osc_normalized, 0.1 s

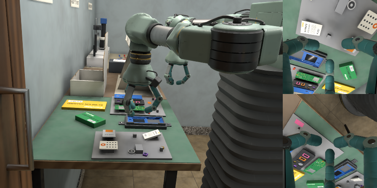R 356 -186 967, 0 0 -100, -23 97 0, 22, tips 0 -24 133, 14 8 133, -14 8 133. L 535 139 960, -1 0 -100, 56 83 -1, 44, tips 0 32 137, 25 -14 135, -25 -15 135. Base. Camera 599 846 1235, -10 -95 -29, -99 8 7

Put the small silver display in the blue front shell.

[0.000, 0.000, 0.000, 0.000, 0.000, 0.000, 0.78, 0.000, 0.014, 0.000, 0.000, 0.000, 0.000, 0.000, 0.000, 0.000, 0.066, -0.016, -0.044, 0.000, -0.005, -0.089, 0.22, 0.000, 0.000, 0.000, 0.000, 0.000, 0.000, 0.000, 0.000, 0.000, 0.000, 0.000, 0.000]
